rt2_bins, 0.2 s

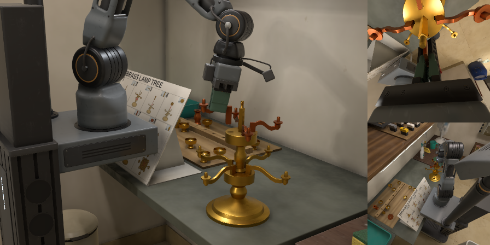R 214 -328 275, -15 9 -98, -49 -87 -1, 6. Base. Camera -419 -1150 533, 53 80 -28, 84 -55 1

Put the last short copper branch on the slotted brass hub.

0 128 128 126 128 128 128 255 128 128 128
